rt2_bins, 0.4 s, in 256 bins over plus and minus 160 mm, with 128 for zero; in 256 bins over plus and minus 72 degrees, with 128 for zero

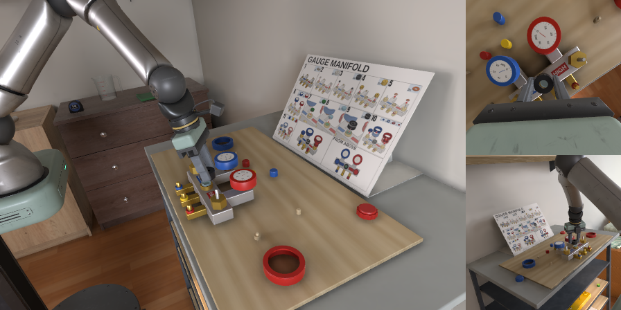R 506 -272 85, 21 -13 -97, -55 -83 0, 38. Camera 349 -864 439, 32 83 -46, 91 -41 -11

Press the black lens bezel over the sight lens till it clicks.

0 124 129 125 128 128 128 189
